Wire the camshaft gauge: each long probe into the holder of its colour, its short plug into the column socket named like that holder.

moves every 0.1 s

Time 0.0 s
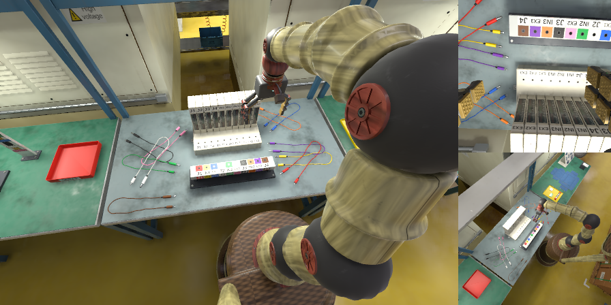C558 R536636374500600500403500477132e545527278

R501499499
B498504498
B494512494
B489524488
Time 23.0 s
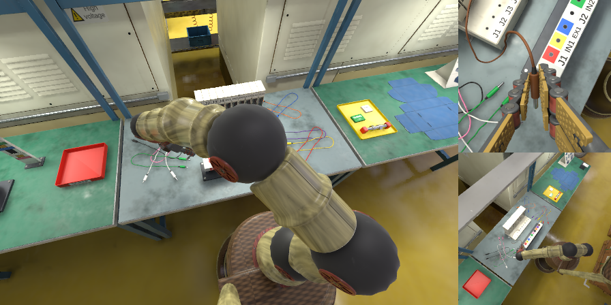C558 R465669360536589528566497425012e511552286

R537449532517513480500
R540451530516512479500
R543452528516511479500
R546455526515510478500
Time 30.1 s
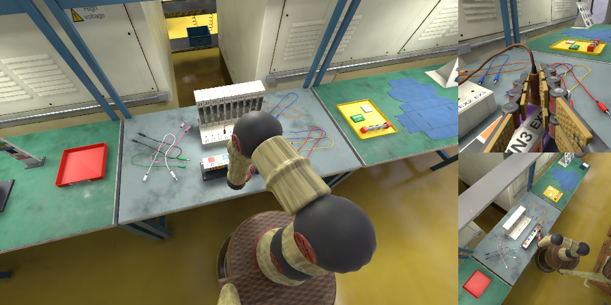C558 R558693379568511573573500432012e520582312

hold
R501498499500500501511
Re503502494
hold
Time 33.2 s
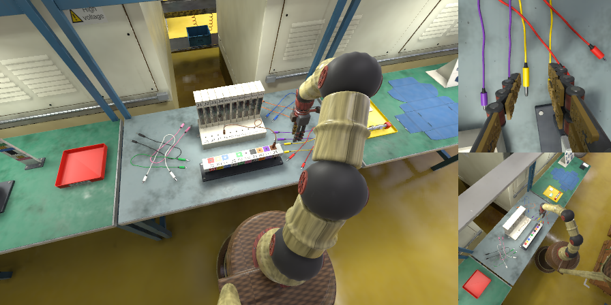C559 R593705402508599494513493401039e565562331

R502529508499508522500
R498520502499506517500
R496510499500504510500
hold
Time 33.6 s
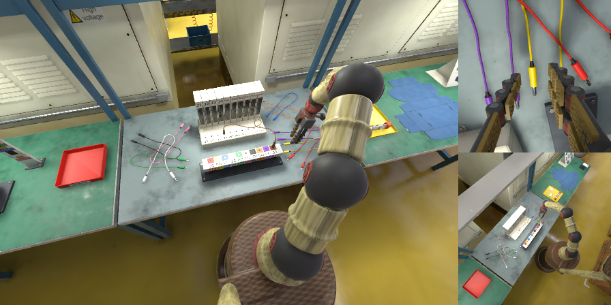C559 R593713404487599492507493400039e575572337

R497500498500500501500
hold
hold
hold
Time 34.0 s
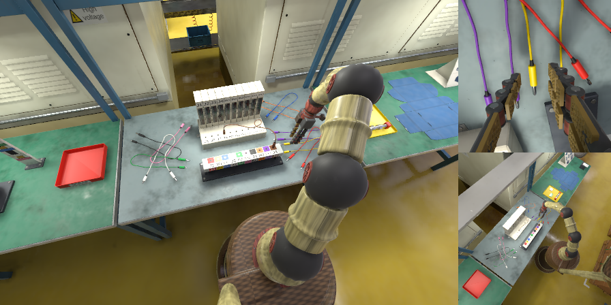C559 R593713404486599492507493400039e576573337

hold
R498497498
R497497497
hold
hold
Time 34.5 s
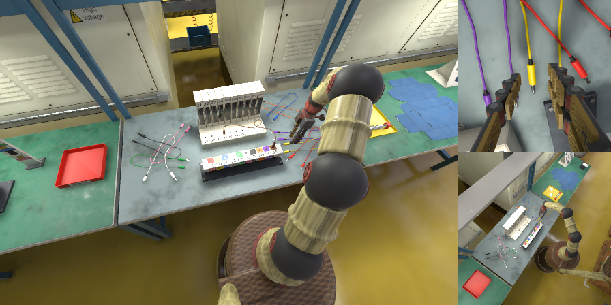C559 R592713404486599492507493400039e575572337

hold
R498508501500498500482
R497516503501497500500
R496521501
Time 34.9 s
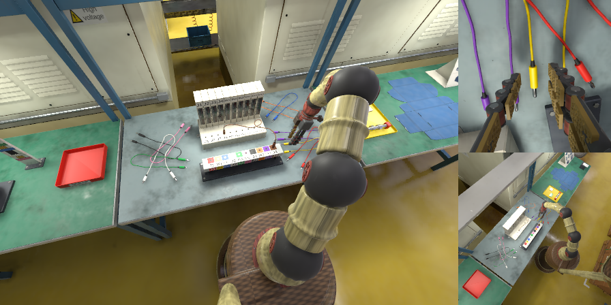C559 R592718405486599492510493401039e576575339

R497517500
R497513497
R497510497
R498507497
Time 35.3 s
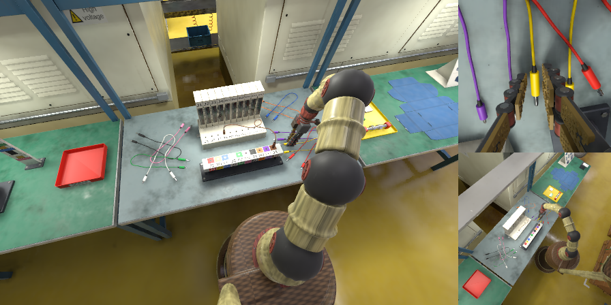C559 R591724404486599492510494401021e576578341

R499505499
hold
hold
R500499498500500499486
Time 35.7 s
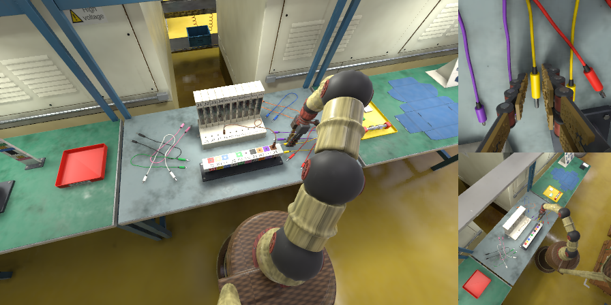C559 R591725404487599493510494401021e576579342

hold
hold
hold
R499499499
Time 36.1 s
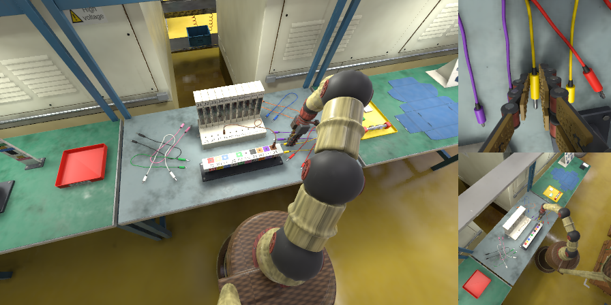C559 R591725404487599492510494401013e576579341

hold
hold
hold
hold
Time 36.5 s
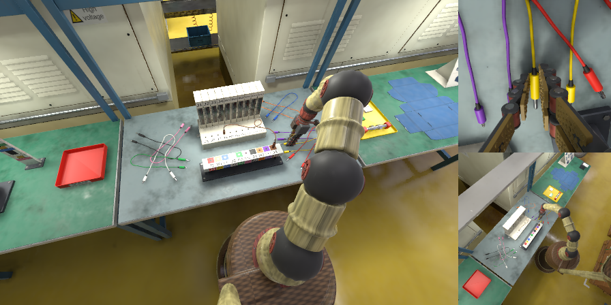C559 R591725404487599492510493401012e576580342

hold
R499495499
R499491498
R499481499
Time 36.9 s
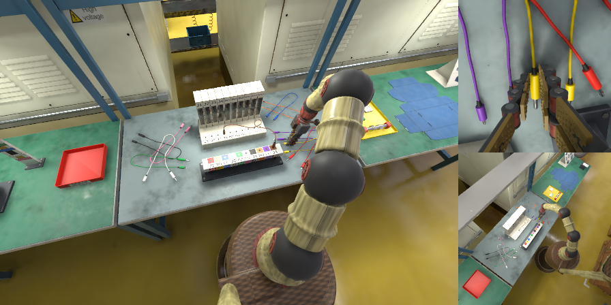C559 R590723404487599492510494401012e576579341

R500473498
R500462499500499497500
R501454498500497494500
R500442499501497491500
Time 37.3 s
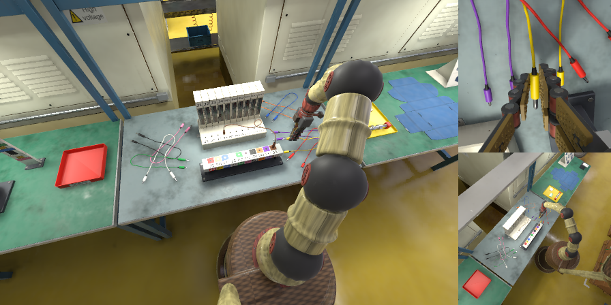C559 R591710404491599493511494401012e572570336

R500435499501497490500
R501430498501497489500
R501431497501497489500
R500431497501497489500
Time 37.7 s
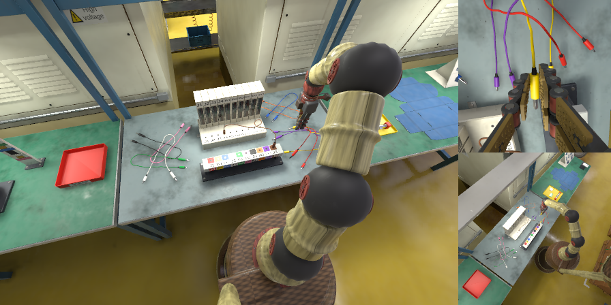C559 R592681404508600496515495401012e565554324

R498431495501497489500
R496431491501497489500
R495431488501497489500
R494431486501498490500
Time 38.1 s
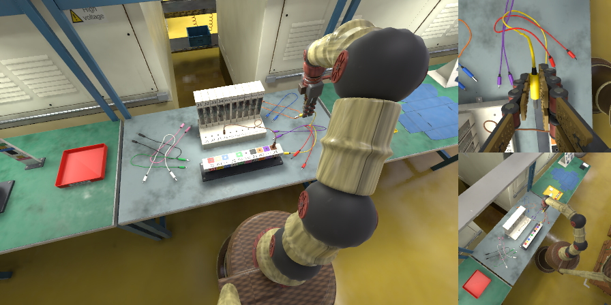C558 R590654400523597499518495402012e557542310

R494432485502498490500
R494432485502498490500
R493433484501498490500
R493432485501498490500
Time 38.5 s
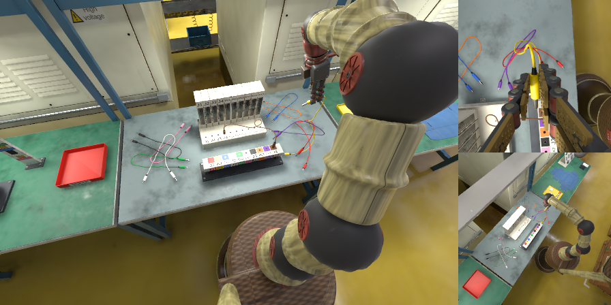C558 R588627395536593503520495402012e551533295

R493435485501498490500
R496440486502498491500
R500448487502498491500
R505455488502498492500
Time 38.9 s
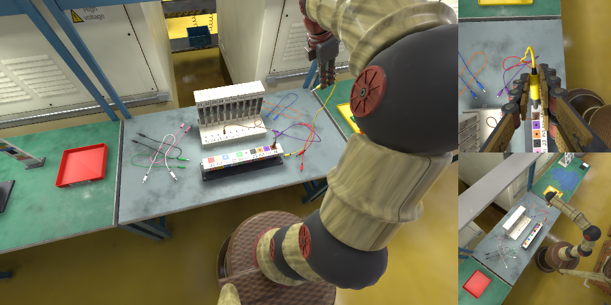C558 R587607390546589506522495403012e548528283

R508460489501499492500
R512464489502499493500
R514466488502498494500
R517470484502498494500
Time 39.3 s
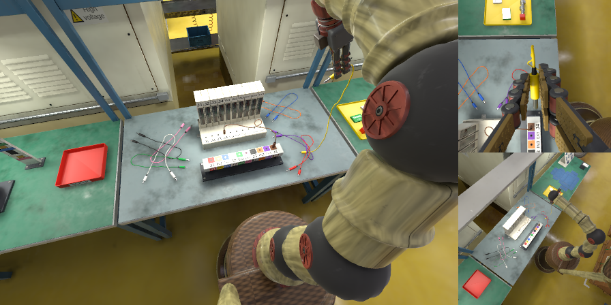C558 R592591385555583510525496403012e547526275

R520473481501498494500
R523479479501499495500
R526483479501499495500
R529487480501498496500
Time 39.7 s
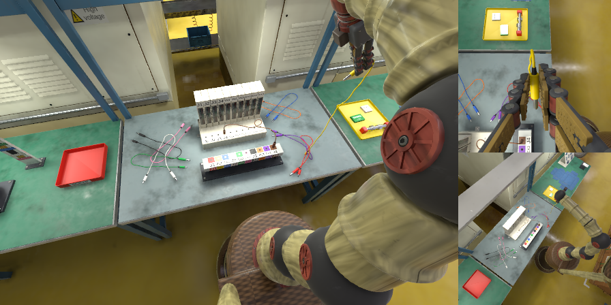C558 R600584379559579512526496404012e547525266

R531490484501498496500
R534492490502498496500
R536495496501498496500
R536497502501498497500
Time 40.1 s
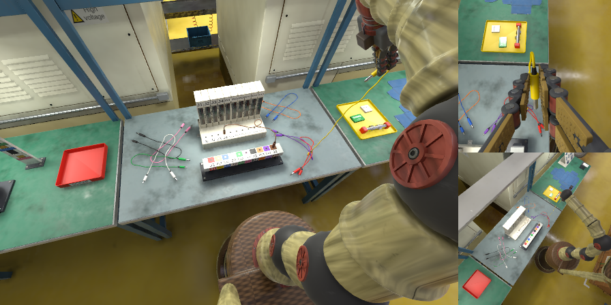C558 R616581375563576516529496405012e547524263

R534498508501498497500
R530499516502498497500
R523499523502498497500
R512499530501498497500
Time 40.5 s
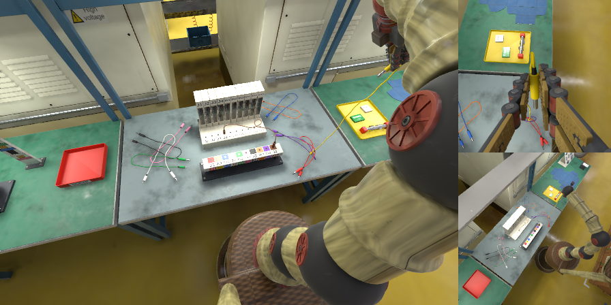C558 R627581382565574519532496405012e549525269

R503499534501497498500
R496499536501497498500
R493499535502497498500
R492499534502497498500
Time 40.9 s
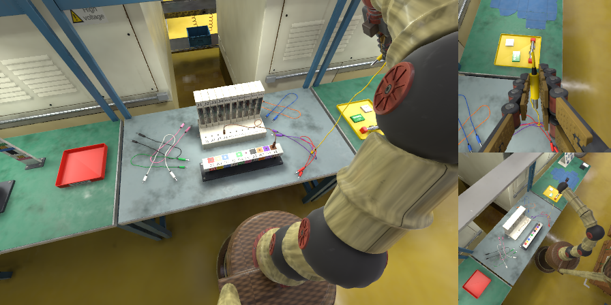C558 R626582397566572522535496406012e552527280

R492498534502497499500
R492498534502496499500
R492499534501496499500
R491499533501496499500
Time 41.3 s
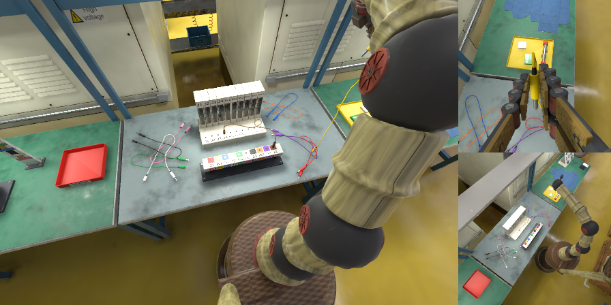C558 R623582410565571525539497408012e554529290

R487498532501497500500
R480498525502497499500
R472498515502496499500
R466498502502496499500
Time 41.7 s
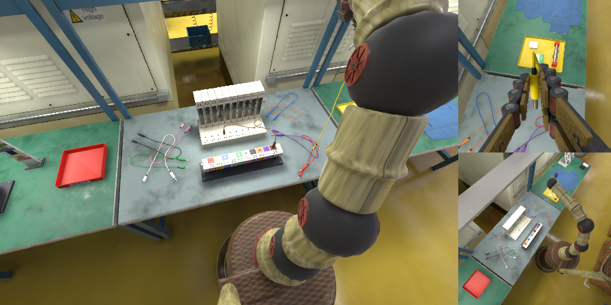C559 R614582420565570529543498410012e553531296

R465497491501496500500
R465497486501496500500
R466498485501496500500
R466497485501496500500
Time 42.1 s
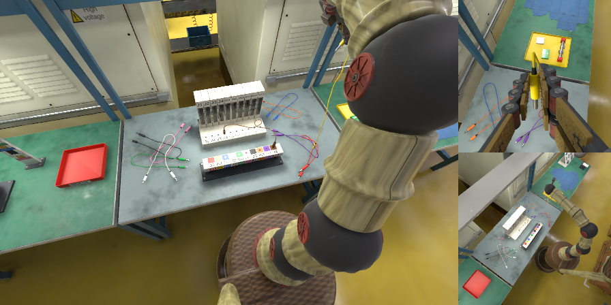C558 R600582416564569534548499412012e549529289

R467494486501496499500
R472484488501496499500
R478476490501496499500
R488467493501496499500
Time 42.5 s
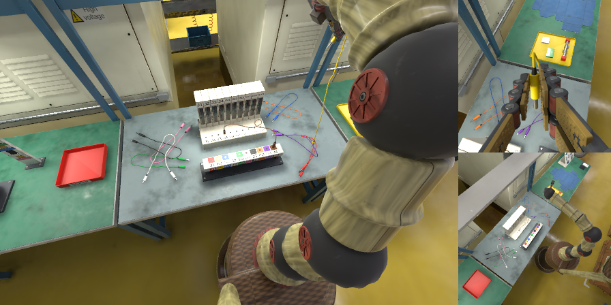C558 R590575412563567539553500415012e547527281

R494464496501496499500
R499465498502497498500
R501468498502497498500
R501475499502497498500
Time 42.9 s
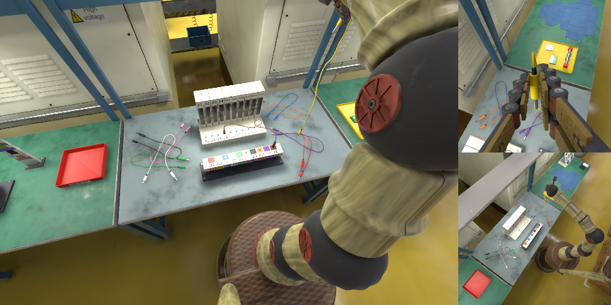C558 R589562412562565543557500418012e546525277

R501482499
R501491499
R501496499500500499500
hold
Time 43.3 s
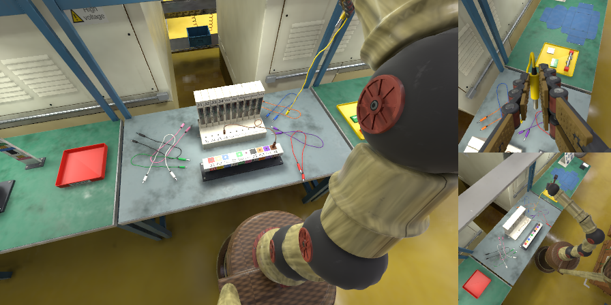C558 R589559412562564544558500419012e546525277

R500498498
hold
hold
hold
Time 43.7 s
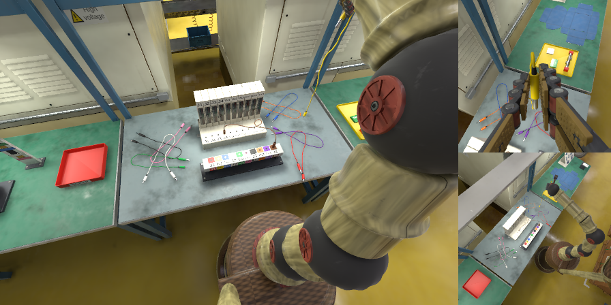C558 R589559412563564544558500419012e546525277

R501499499
hold
hold
hold
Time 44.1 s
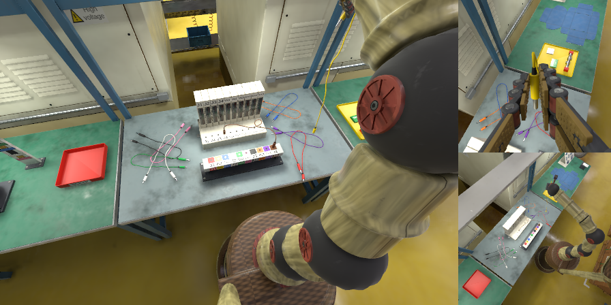C558 R589559412563564544558500419012e546525277

hold
hold
hold
hold
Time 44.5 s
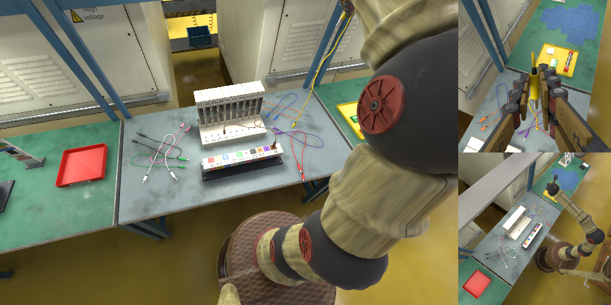C558 R589559412563564544558500419012e546525277

hold
hold
hold
hold
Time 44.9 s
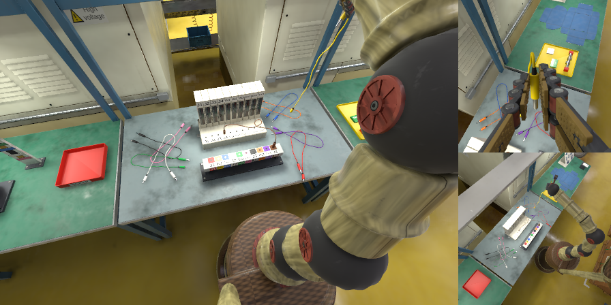C558 R589559412563564544558500419012e546525277

hold
hold
hold
hold
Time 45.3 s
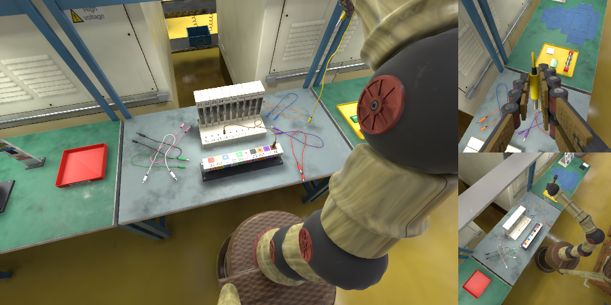C558 R589559412563564544558500419012e546525277

hold
hold
hold
hold
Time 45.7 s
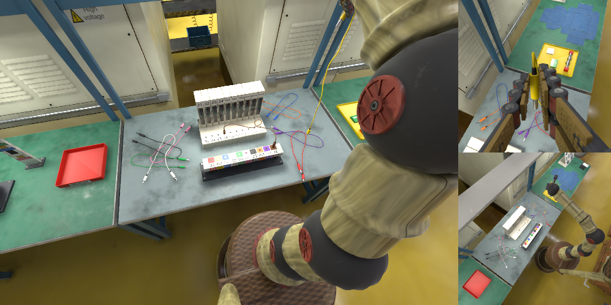C558 R589559412563564544558500419012e546525277

hold
hold
hold
hold
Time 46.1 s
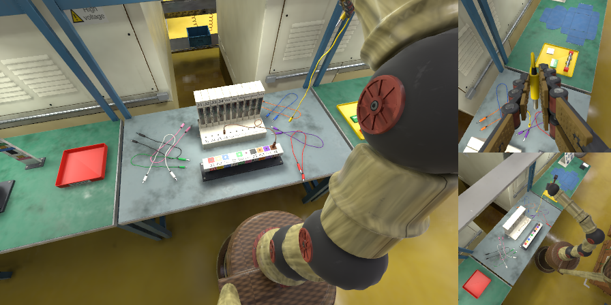C558 R589559412563564544558500419012e546525277

hold
hold
hold
hold
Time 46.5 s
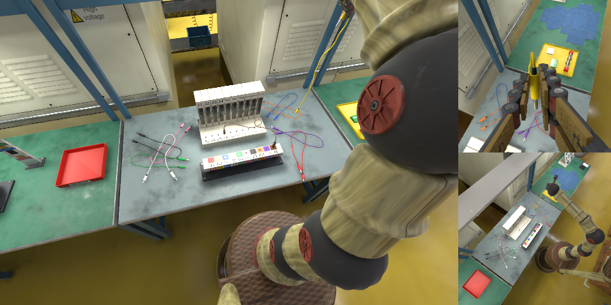C558 R589559412563564544558500419012e546525277

hold
hold
hold
hold
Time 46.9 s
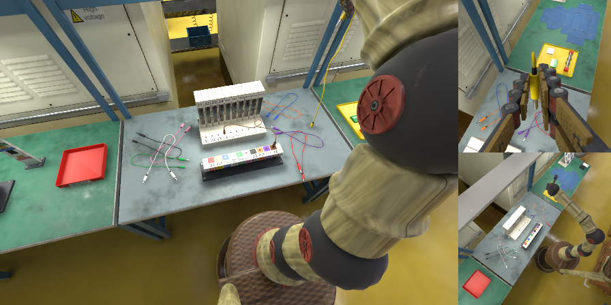C558 R589559412563564544558500419012e546525277

hold
hold
hold
hold
